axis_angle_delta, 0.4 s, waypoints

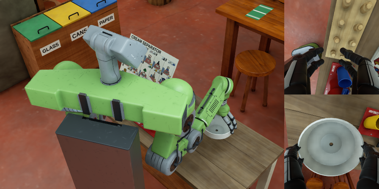R 453 -322 920, 1 1 -100, 27 96 1, 126, tips 19 -84 140, 18 81 142, -18 82 142, -18 -85 140. L 542 275 860, 0 0 -100, 95 -31 0, 42, tips 18 29 147, 18 -29 147, -18 -29 146, -18 29 147. Base. Camera -702 -415 2174, 68 28 -68, 32 -95 -7

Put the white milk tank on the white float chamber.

right position: -0.1 0.4 0.2; rotation: -0.88 0.48 0.04 0.5; thumb: 0.0 2.2 0.8; index: 0.0 -3.8 0.9; middle: 0.0 -3.6 0.9; ring: 0.0 3.8 1.0
left position: -0.1 0.4 -0.1; rotation: -0.97 -0.21 0.06 0.3; gripper: 4.2; thumb: 0.0 0.0 0.0; index: 0.0 -0.1 0.0; middle: 0.0 0.0 0.0; ring: 0.0 0.0 0.0
base: -0.5 7.4 -5.4
